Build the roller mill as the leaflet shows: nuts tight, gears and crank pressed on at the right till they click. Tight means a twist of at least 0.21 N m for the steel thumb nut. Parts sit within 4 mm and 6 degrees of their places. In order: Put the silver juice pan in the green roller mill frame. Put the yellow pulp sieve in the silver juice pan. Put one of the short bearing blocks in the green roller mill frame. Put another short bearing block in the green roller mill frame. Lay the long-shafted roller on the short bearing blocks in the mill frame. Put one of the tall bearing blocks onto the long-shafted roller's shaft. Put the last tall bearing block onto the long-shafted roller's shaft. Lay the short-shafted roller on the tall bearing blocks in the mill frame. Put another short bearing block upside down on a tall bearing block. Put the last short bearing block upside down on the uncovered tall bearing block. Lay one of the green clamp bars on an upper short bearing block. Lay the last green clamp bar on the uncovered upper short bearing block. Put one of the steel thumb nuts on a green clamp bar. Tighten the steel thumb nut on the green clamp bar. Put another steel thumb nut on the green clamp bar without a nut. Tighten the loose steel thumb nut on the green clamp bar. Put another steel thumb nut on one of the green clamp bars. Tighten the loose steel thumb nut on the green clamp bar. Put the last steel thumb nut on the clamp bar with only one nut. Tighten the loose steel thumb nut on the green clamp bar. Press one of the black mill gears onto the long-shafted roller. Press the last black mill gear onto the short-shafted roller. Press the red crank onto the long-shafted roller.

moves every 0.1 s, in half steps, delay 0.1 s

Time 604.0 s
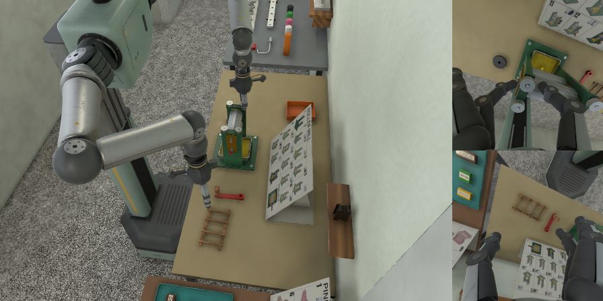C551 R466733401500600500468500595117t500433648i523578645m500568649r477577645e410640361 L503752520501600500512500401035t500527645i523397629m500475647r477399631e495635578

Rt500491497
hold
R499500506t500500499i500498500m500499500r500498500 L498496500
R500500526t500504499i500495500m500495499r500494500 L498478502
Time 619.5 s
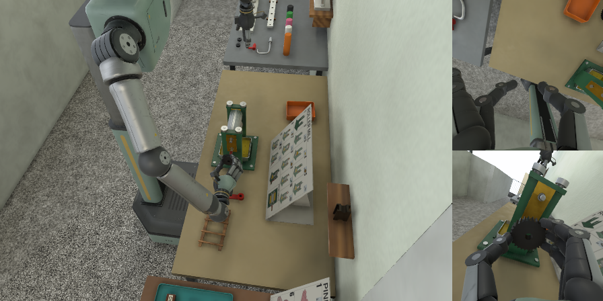C551 R486782463517500599585450485053t500466645i523528646m500536647r477529646e431705409 L509734606500600500518500402035t500527645i523397629m500475647r477399631e468637660

hold
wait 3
R498500502
hold
hold
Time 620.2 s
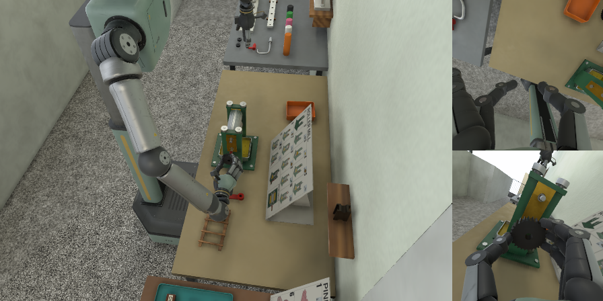C551 R486781463517500599585450485053t500466645i523528646m500536647r477529646e431705408 L509734606500600500518500402035t500527645i523397629m500475647r477399631e468637660

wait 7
R501502504
R501500508
R502500510
R502500510
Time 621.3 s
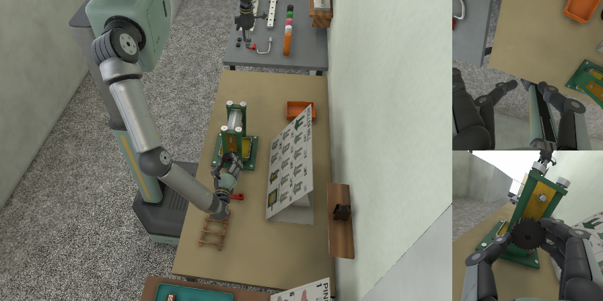C551 R487781464517500599585450485053t500466645i523528646m500536647r477529646e431705409 L509734606500600500518500402035t500527645i523397629m500475647r477399631e468637660

R502500510
R501500508
R499500506
R499500508
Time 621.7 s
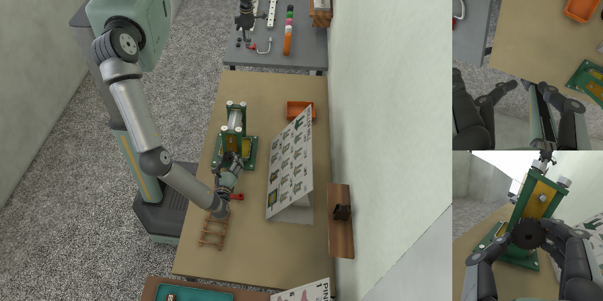C551 R487781466517500599585450485053t500466645i523528646m500536647r477529646e432705409 L509734606500600500518500402035t500527645i523397629m500475647r477399631e468637660

R500500510
R500500512
R500500512
R500500510i500489498m500475494r500487497
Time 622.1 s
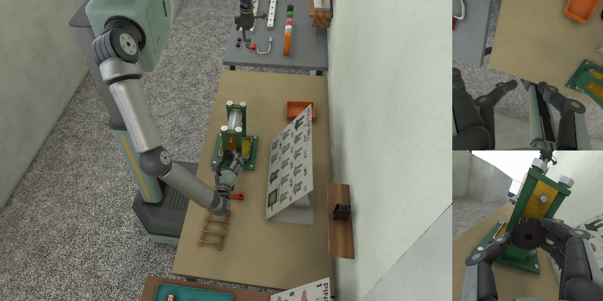C551 R488781468517500599585450485053t500466645i523528646m500536647r477529646e431705409 L509734606500600500518500402035t500527645i523397629m500475647r477399631e468637660

R500500510
R500500512
R500500512
R500500512
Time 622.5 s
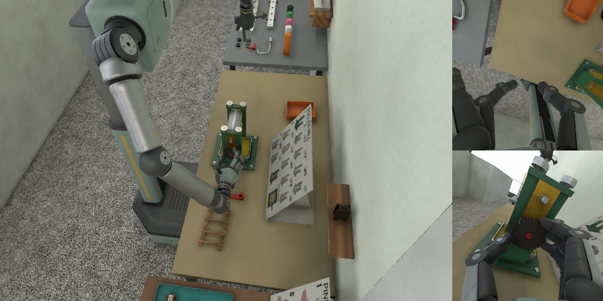C551 R488781471517500599585450485053t500466645i523528646m500536647r477529646e431706409 L509734606500600500518500402035t500527645i523397629m500475647r477399631e468637660

R500502510
R500502510
R502500510
R500500512
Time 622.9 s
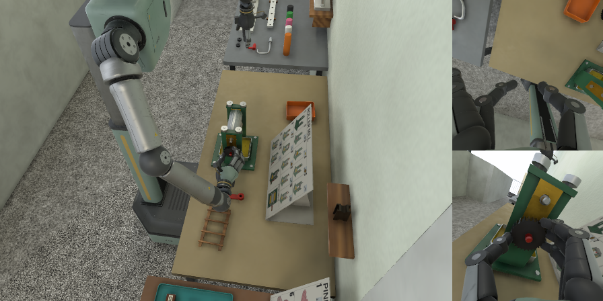C551 R489781473517500599585450485053t500466645i523528646m500536647r477529646e432706410 L509734606500600500518500402035t500527645i523397629m500475647r477399631e468637660

R500500512
R500500512
R500500512
hold
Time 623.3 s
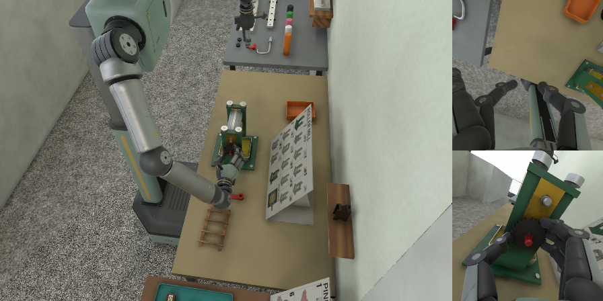C551 R489781475517500599585450485053t500466645i523528646m500536647r477529646e431706410 L509734605500600500518500402035t500527645i523397629m500475647r477399631e469637660

hold
R498500500
hold
hold
hold
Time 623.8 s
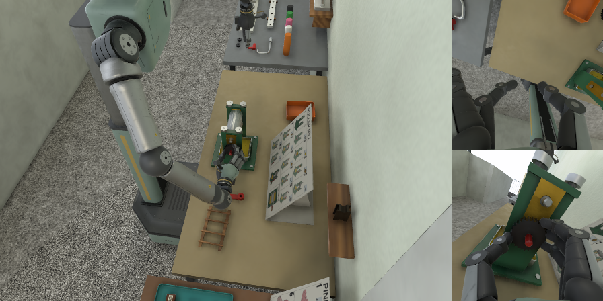C551 R489781475517500599585450485053t500466645i523528646m500536647r477529646e432706410 L509734606500600500518500402035t500527645i523397629m500475647r477399631e468637660

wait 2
R498502500t500517496i500493498m500486497r500493498
R498502498t500502500i500499500m500499500r500499500
Rt500499500i500501500m500501500r500501500
hold
Rt500500499i500501500m500501500r500501500
Rt500499500i500501500r500501500
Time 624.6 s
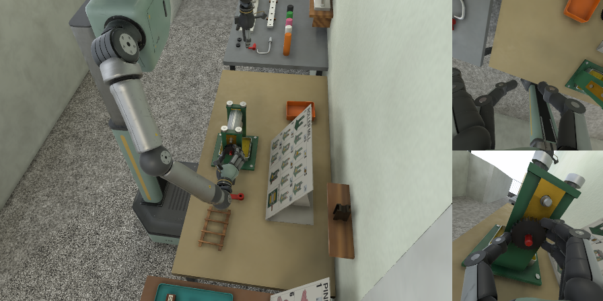C551 R489781475517500599585450485058t500463644i523531647m500539647r477531647e432706410 L509734606500600500518500402035t500527645i523397629m500475647r477399631e468637660

Rt500496500i500505500m500504500r500504500
Rt500492500i500513500m500507500r500512500
Rt500491500i500513500m500507500r500513500
Rt500495500i500508500m500504500r500509500
Rm500501500r500503500
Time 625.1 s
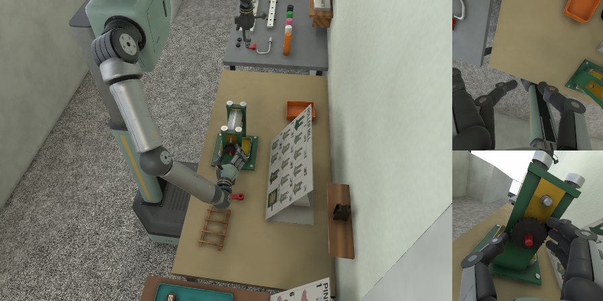C551 R489781475517500599585450485072t500456645i523542647m500545647r477543647e432706410 L509734606500600500518500402035t500527645i523397629m500475647r477399631e469637660

R497502496t500498500i500502500r500501500
R494502477t500497500i500503500m500501499r500502500
R491496453498500500500m500500499
R491470441484500502500
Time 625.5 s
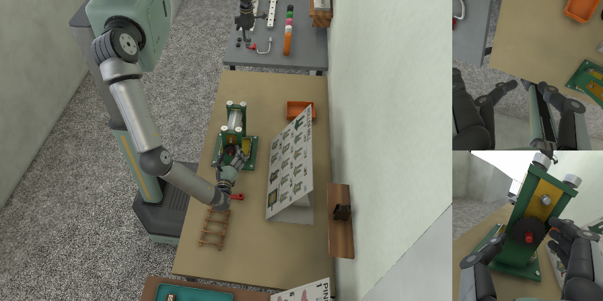C551 R488781470517500599585450486074t500454645i523545647m500545646r477544647e431705409 L509734606500600500518500402035t500527645i523397629m500475647r477399631e469637660

R491440443470500505500
R492414463460500506500
R496400484457500507500
R505392505455500507500
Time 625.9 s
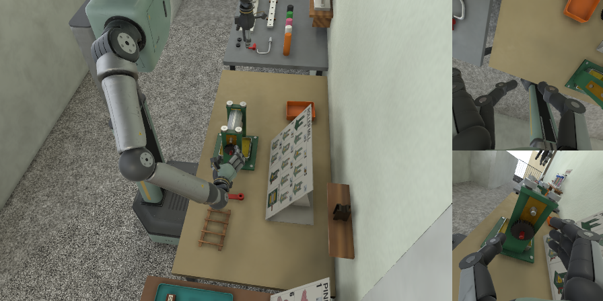C551 R487764461517528595588452499075t500453645i523545647m500545646r477545647e421681390 L509734605500600500518500402035t500527645i523397629m500475647r477399631e469637660

R516390522453498507500
R529396542451498508500
R541410558451498508500
R553424571451498508500e579484512
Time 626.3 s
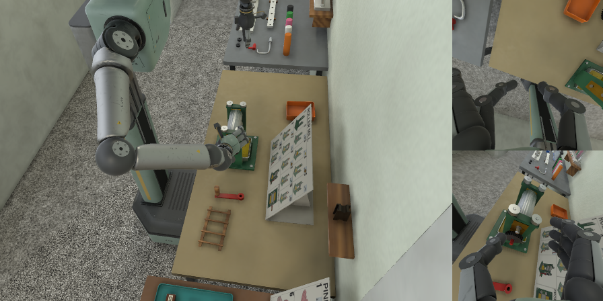C551 R493743469514561578590460515075t500453645i523545647m500545646r477545647e420666385 L509734606500600500518500402035t500527645i523397629m500475647r477399631e469637660

R561438582451498508500e622498532
R566452587451498508500e657500557
R564466587451498508500e675490584
R564476587451498508500e677474610
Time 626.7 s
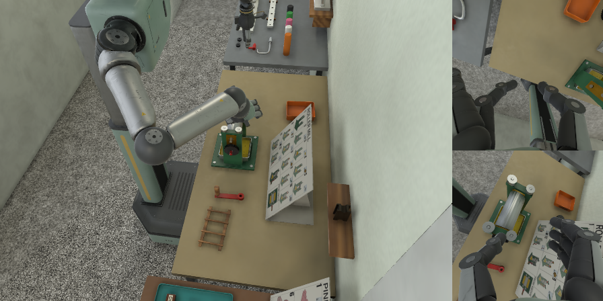C551 R507732487508586551592474529075t500453645i523545647m500545646r477545647e451665396 L509734605500600500518500402035t500527645i523397629m500475647r477399631e469636659

R563484589453498507500e671450637
R557492580457500507500e642430644
R549498567462500504500e606420637
R537502553470500503500e573426620
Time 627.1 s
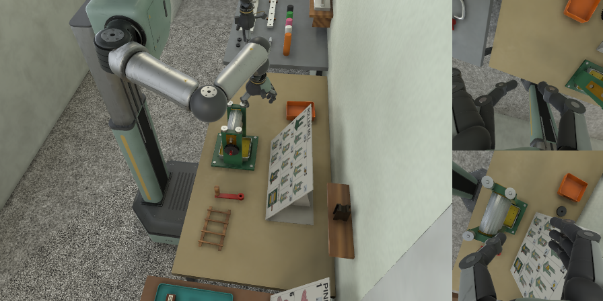C551 R520730503503598522593489535075t500453645i523545647m500545646r477545647e482652426 L509734606500600500518500402035t500527645i523397629m500475647r477399631e469636660

R529504542476500502500e551444603
R525504531482500503500e532454588
R520502525486500502500e522458574 Le500502500
R515500520488500500500e515468558
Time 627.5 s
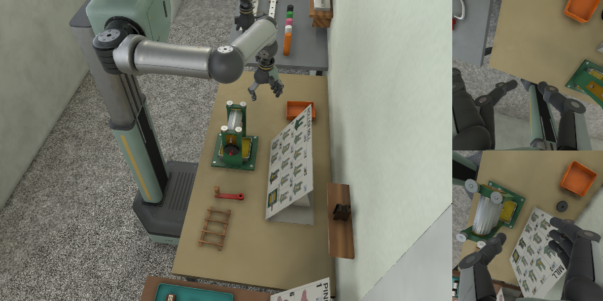C551 R526731511501600507593497536075t500453645i523545647m500545646r477545647e490641446 L509734606500600500518500402035t500527645i523397629m500475647r477399631e468637660

R511502517492500499500e509476547
R506506511494500501500e506484540
R508502511494500501500e504482538
R505500507
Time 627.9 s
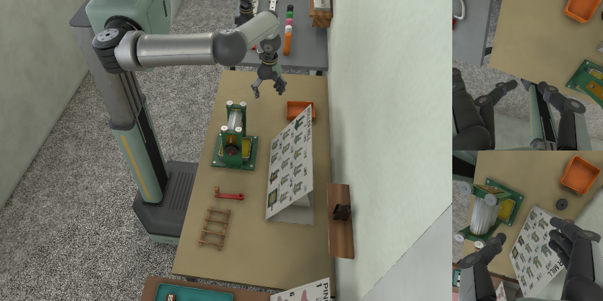C551 R528731514500600501593500536075t500453645i523545647m500545646r477545647e492636455 L509734606500600500518500402035t500527645i523397629m500475647r477399631e468637660

hold
hold
hold
hold
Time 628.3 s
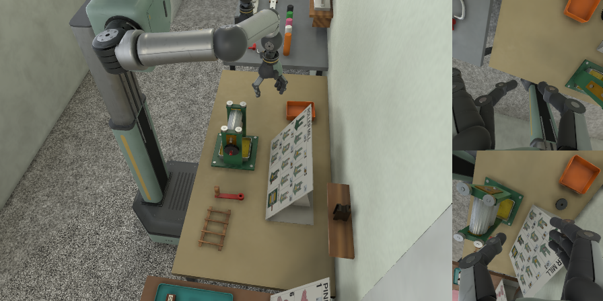C551 R528731515500600501593500536075t500453645i523545647m500545646r477545647e492636456 L509734606500600500518500402035t500527645i523397629m500475647r477399631e468637660

hold
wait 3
B501500500
B506504500
B516509500
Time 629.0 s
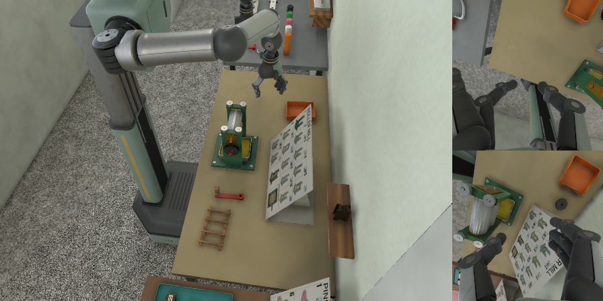C551 R529731515500600501593500536075t500453645i523545647m500545646r477545647e493636456 L509734606500600500518500402035t500527645i523397629m500475647r477399631e469637660

R502504500498500500500 B526515500
B535520500
B542525500
B546527500
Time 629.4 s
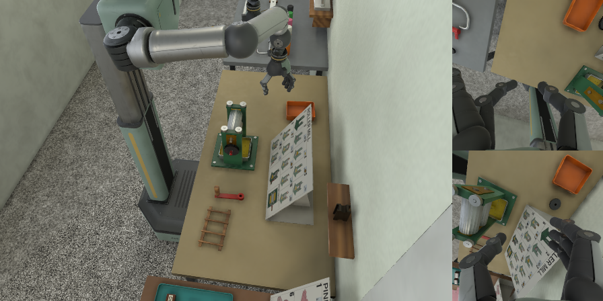C551 R542731520500600500593500536075t500453645i523545647m500545646r477545647e508636463 L523734611500600500518500402035t500527645i523397629m500475647r477399631e485637666

B548527499
B546526499
B543525500
B536521500
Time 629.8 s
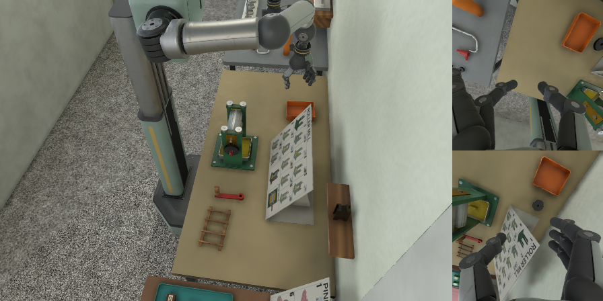C551 R564732528500600500593500536075t500453645i523545647m500545646r477545647e530636471 L545734619500600500517500402035t500527645i523397629m500475647r477399631e507637674

B528516500
R491498497 B518511500
B508505500
hold
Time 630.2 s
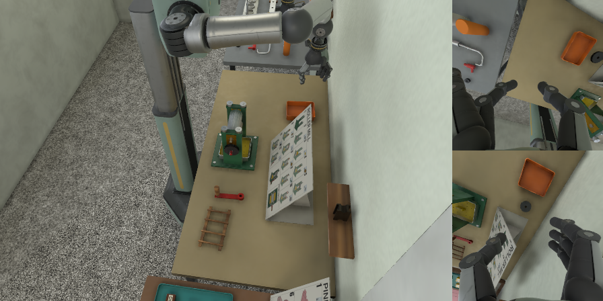C551 R576732533500600500593500536075t500453645i523545647m500545646r477545647e539635475 L557734624499600500517500402035t500527645i523397629m500475647r477399631e516637678

hold
hold
hold
hold
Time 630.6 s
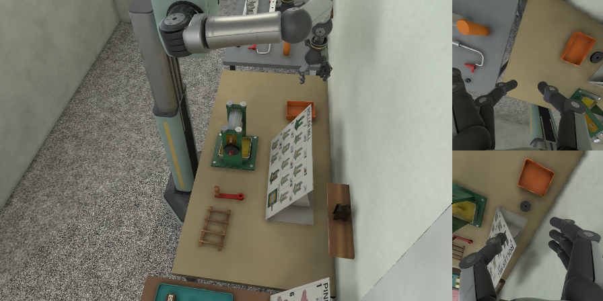C551 R575731533500600500593500536075t500453645i523545647m500545646r477545647e539636475 L556734624500600500517500402035t500527645i523397629m500475647r477399631e516637678

hold
hold
R496526503e502504510
R497556507
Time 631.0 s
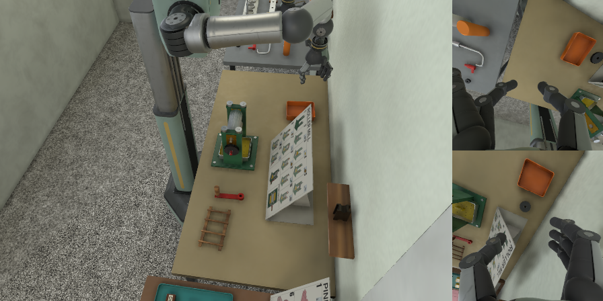C551 R576732533500600500593500536075t500453645i523545647m500545646r477545647e539636476 L556734624500600500517500402035t500527645i523397629m500475647r477399631e516637678

R496580511500502500500
R496594513
R496606511
R495606509502502498500e502564528
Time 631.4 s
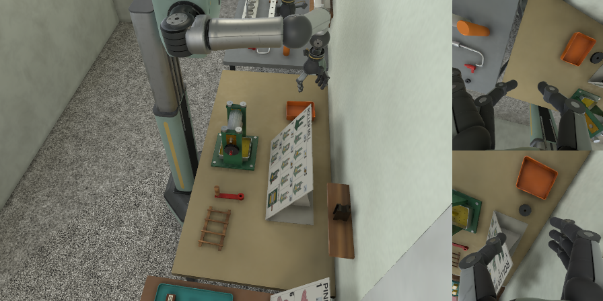C551 R575750536499600500594501535075t500453645i523545647m500545646r477545647e541649481 L557734624500600500517500402035t500527645i523397629m500475647r477399631e516637678

R494608503e498564525
R495608497e496568525
R495608493e491570522
R496602490e487568520
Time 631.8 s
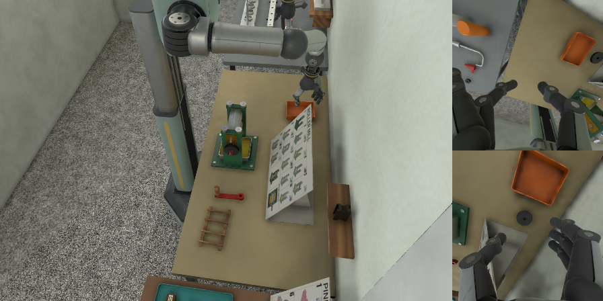C551 R575774536499600500594501534075t500453645i523545647m500545646r477545647e539663487 L557734624500600500517500402035t500527645i523397629m500475647r477399631e516637678

R496586488e487558518
R496570485e488546514
R496558486
R496554485
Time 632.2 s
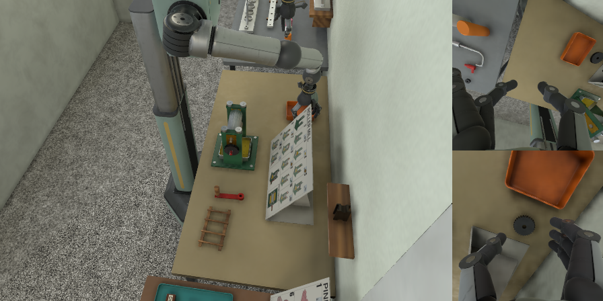C551 R574792533500600500594501534075t500453645i523545647m500545646r477545647e536674490 L557734624500600500517500402035t500527645i523397629m500475647r477399631e516637678

R495548483
R495542483
R496524490
R497508496
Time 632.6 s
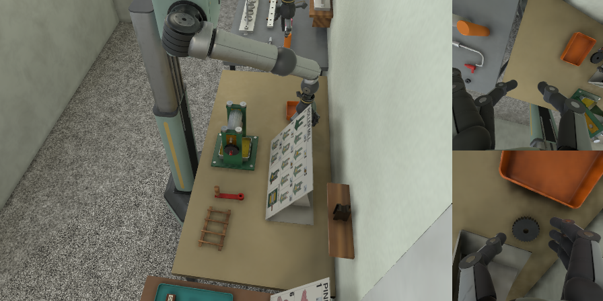C551 R574801530500600500594500534075t500453645i523545647m500545646r477545647e534680491 L557734624500600500517500402035t500527645i523397629m500475647r477399631e516637678

hold
hold
hold
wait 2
R498510490
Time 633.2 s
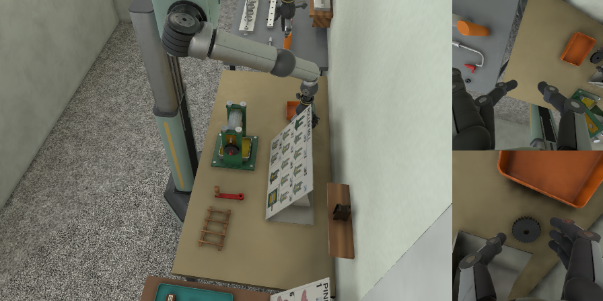C551 R574802530500600500594500534075t500453645i523545647m500545646r477545647e534680491 L557734624500600500517500402035t500527645i523397629m500475647r477399631e516637678

R498520484
R498526484e489526498
R500528490e484532502
R497530494
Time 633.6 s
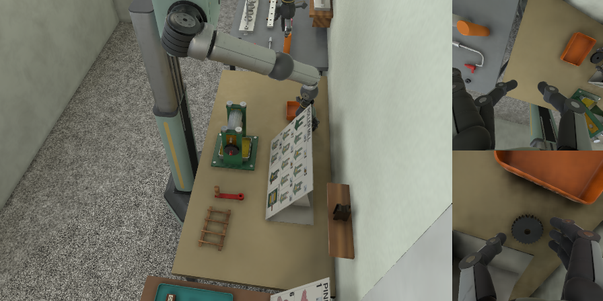C551 R574807527500600500594500534075t500453645i523545647m500545646r477545647e532685491 L557734624500600500517500402035t500527645i523397629m500475647r477399631e516637678

R498526498
R500514500
hold
hold
